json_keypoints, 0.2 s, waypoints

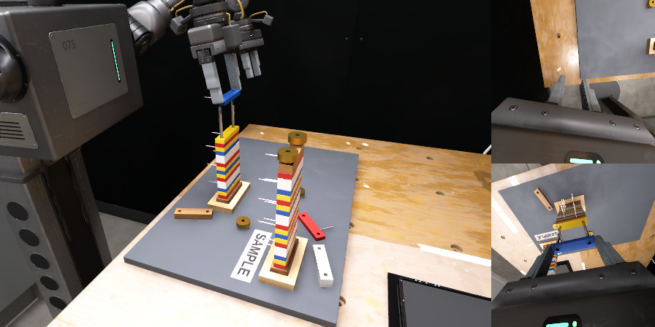R 447 -43 270, 19 -3 -98, 15 99 0, 79. L 425 348 219, 27 -13 -95, -44 -90 0, 29. Base. Camera 612 -628 436, -19 86 -48, 98 21 -1
{"right": {"points": [423.6, -39.7, 387.5, 439.5, -92.2, 269.8, 454.4, 5.7, 269.8]}, "left": {"points": [392.6, 363.1, 333.6, 414.2, 325.8, 219.0, 435.5, 369.7, 219.1]}, "base": [0.0, 0.0, 0.000]}

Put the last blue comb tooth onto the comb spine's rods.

{"right": {"points": [419.1, -39.2, 384.3, 435.7, -86.2, 266.7, 448.9, 0.7, 266.7]}, "left": {"points": [392.8, 363.1, 333.5, 414.3, 325.8, 218.9, 435.6, 369.7, 219.0]}, "base": [0.1, 0.0, 0.000]}
